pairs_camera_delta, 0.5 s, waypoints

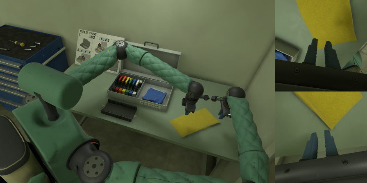R 497 145 1129, -2 61 79, 14 -78 61, 16. L 298 122 1145, 0 62 79, -14 78 -61, 17. Base. Camera 1835, 3 -73 -68

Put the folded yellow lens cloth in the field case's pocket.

R: position x=-52 y=-4 z=+0 rotation rx=-7.3 ry=+18.2 rz=+22.0 | L: position x=+24 y=-45 z=+48 rotation rx=-7.9 ry=+19.7 rz=+20.6 | base forward=+0 left=+0 turn_left=+0.0
